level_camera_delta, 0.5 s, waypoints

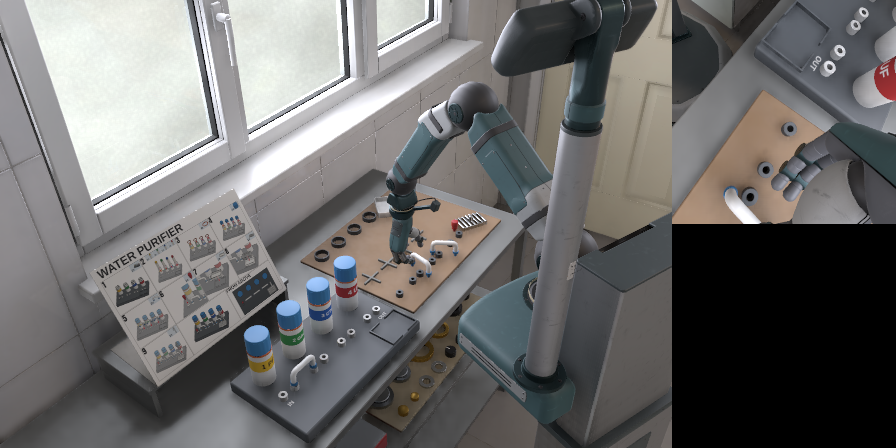R 147 1064 1382, 45 80 40, -59 60 -54, 32, tips 15 23 124, 21 70 125, 5 70 125. Base. Camera 1166, -4 57 82, 100 6 0

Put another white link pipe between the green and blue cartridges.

R510500515500507500501t500500500m500500500 B500500500
